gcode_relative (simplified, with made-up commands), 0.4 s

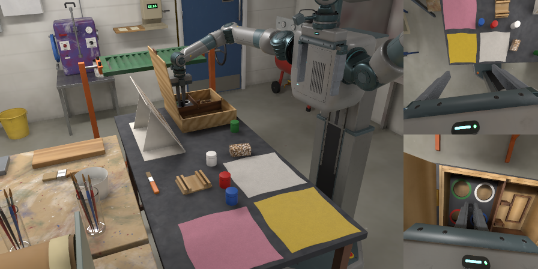R 427 -676 50, 0 0 -100, -99 11 0, 15. L 369 273 441, 0 0 -100, 0 -100 0, 128. Base. Camera 1091 976 791, -38 -80 -47, -89 45 -4

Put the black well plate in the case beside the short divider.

T1 G91 G1 X0.1 Y0.1 Z4.6 A0.0 B0.0 C0.0 S29.8
T2 G91 G1 X0.1 Y0.3 Z-0.1
